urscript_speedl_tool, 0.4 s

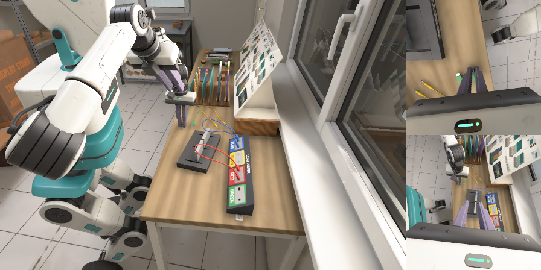R -86 324 669, 26 82 50, 94 -10 -32, 28. L -99 645 927, 0 100 0, -98 0 20, 11. Base. Camera 657, 0 61 79, 100 0 0

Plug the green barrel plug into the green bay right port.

speedl(in_tool([0.001, -0.002, 0.007, 0.00, 0.00, 0.00]), a=5) # right
rq_move(199) # right
speedl(in_tool([0.001, 0.000, -0.019, 0.00, 0.00, 0.00]), a=5) # left
rq_move(254) # left
set_base([0.000, 0.000, 0.000])
